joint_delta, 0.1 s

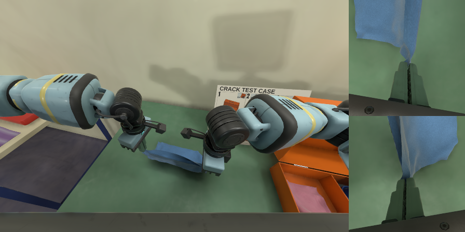R joints 103 35 -88 133 87 -91 21, 317 -106 150, 2 2 -100, 97 -23 1, 2. L joints 120 35 -106 121 -85 78 152, 382 122 154, 0 0 -100, -92 38 0, 2. Torso joints 476. Base. Head 0 44. Camera 147 0 550, 72 0 -70, 0 -100 0

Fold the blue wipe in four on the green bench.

R497505496496493499492499 L497495497493493500499498 E500500
